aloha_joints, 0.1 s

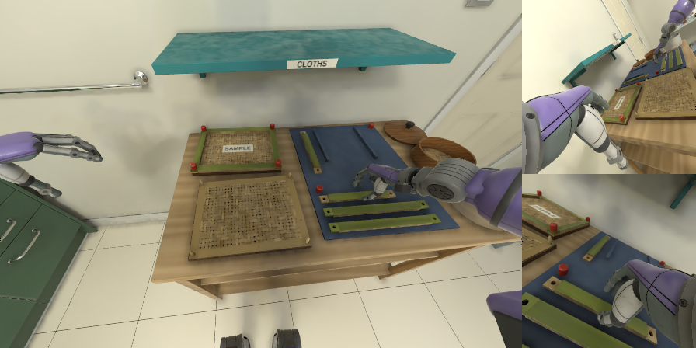R joints 48 85 -53 110 55 -28 44, 448 -362 47, 3 17 -98, 100 0 3, 38, tips 15 20 124, 24 73 125, 6 74 125, -10 40 66. L joints 25 55 30 103 101 -85 -45, 429 374 228, 22 -27 -94, -61 72 -35, 92, tips 15 7 125, 21 -100 126, 4 -100 125, -12 -101 122. Torso joints 454. Base. Head -5 50. Camera 153 -7 515, 64 -6 -77, -9 -100 0
[0.434, 0.953, 0.521, 1.790, 1.762, -1.477, -0.784, 0.96, 0.015, 0.007, 0.125, 0.021, -0.100, 0.126, 0.004, -0.100, 0.125, -0.012, -0.101, 0.122, 0.842, 1.483, -0.928, 1.922, 0.968, -0.490, 0.764, 0.40, 0.015, 0.020, 0.124, 0.024, 0.073, 0.125, 0.006, 0.074, 0.125, -0.010, 0.040, 0.066, 0.454, 0.000, 0.000, 0.000, -0.086, 0.871]

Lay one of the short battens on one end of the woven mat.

[0.434, 0.953, 0.521, 1.790, 1.762, -1.477, -0.784, 0.96, 0.015, 0.007, 0.125, 0.021, -0.100, 0.126, 0.004, -0.101, 0.125, -0.012, -0.101, 0.122, 0.842, 1.480, -0.927, 1.925, 0.960, -0.495, 0.771, 0.40, 0.015, 0.020, 0.124, 0.024, 0.074, 0.125, 0.006, 0.074, 0.125, -0.010, 0.040, 0.066, 0.454, 0.000, 0.000, 0.000, -0.085, 0.871]
